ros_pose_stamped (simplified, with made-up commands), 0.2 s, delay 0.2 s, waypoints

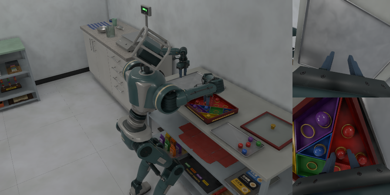R 509 -36 36, 0 -1 -100, 31 95 -1, 36. L 519 281 132, 1 0 -100, 98 20 1, 43. Base. Camera -672 -1299 1118, 40 76 -52, 87 -49 -5
right_pose: {position: {x: 0.5091, y: -0.0356, z: 0.0356}, orientation: {x: 0.156, y: 0.988, z: -0.007, w: 0.003}}
right_gripper: {position: 0.0361}
left_pose: {position: {x: 0.5194, y: 0.2806, z: 0.1318}, orientation: {x: 0.631, y: 0.776, z: 0.001, w: 0.004}}
left_gripper: {position: 0.0427}
base: {forward: 0.0000, left: 0.0000, turn_left: 0.000}

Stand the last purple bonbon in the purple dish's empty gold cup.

right_pose: {position: {x: 0.5089, y: -0.0360, z: 0.0472}, orientation: {x: 0.160, y: 0.987, z: -0.002, w: 0.004}}
left_pose: {position: {x: 0.5194, y: 0.2805, z: 0.1320}, orientation: {x: 0.635, y: 0.773, z: 0.001, w: 0.003}}
base: {forward: 0.0000, left: 0.0001, turn_left: 0.000}
